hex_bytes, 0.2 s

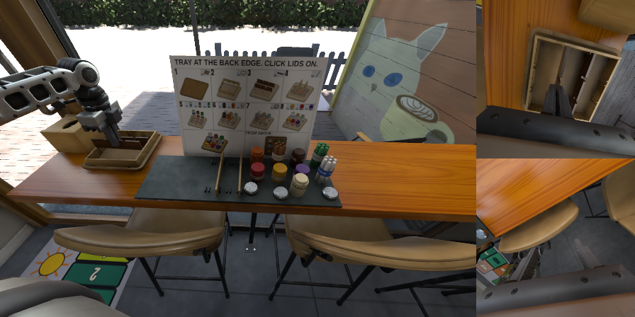R 510 224 159, 0 100 0, 96 0 -30, 70. L -395 342 448, -5 100 0, 4 0 100, 4. Base. Head 17 43. Camera 407, 0 68 73, 100 0 0

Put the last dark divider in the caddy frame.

8008008008008008005C87F17FF867800800800FFF800800800800800
